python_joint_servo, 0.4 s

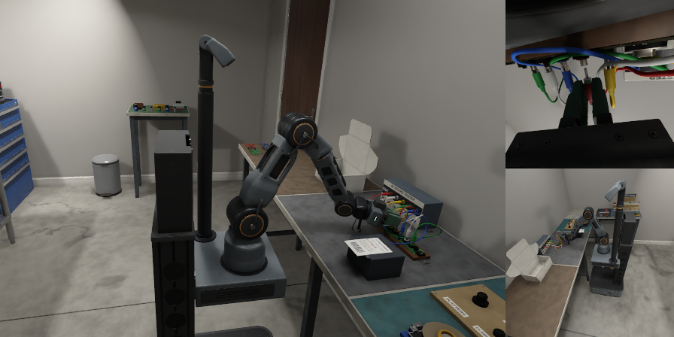R joints -5 20 127 -148 47 -17, 588 -27 69, 92 -31 -23, 32 95 1, 10. Torso joints 393. Base. Camera -145 -886 598, 22 91 -35, 98 -21 6
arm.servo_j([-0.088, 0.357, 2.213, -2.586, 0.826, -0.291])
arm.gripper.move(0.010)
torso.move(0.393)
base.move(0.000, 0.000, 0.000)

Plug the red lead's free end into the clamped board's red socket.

arm.servo_j([-0.087, 0.384, 2.213, -2.601, 0.854, -0.272])
arm.gripper.move(0.000)
